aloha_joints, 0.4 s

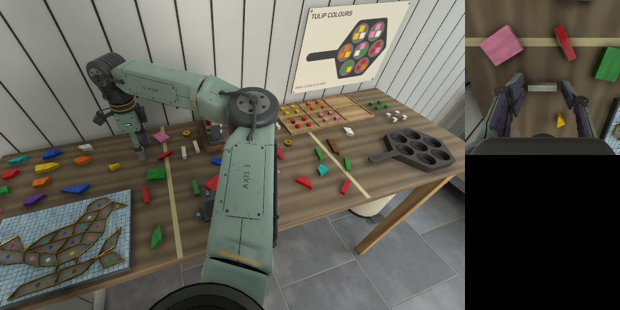R joints 33 101 -88 85 -79 93 -37, 787 103 28, 0 0 -100, -100 0 0, 61. Torso joints 615. Base. Camera 234 -24 487, 67 -21 -71, -30 -95 0
[0.569, 1.771, -1.532, 1.477, -1.374, 1.630, -0.654, 0.51, 0.615, 0.000, 0.000, 0.000]

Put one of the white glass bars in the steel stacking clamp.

[0.574, 1.762, -1.537, 1.487, -1.382, 1.617, -0.650, 0.51, 0.615, 0.000, 0.000, 0.000]
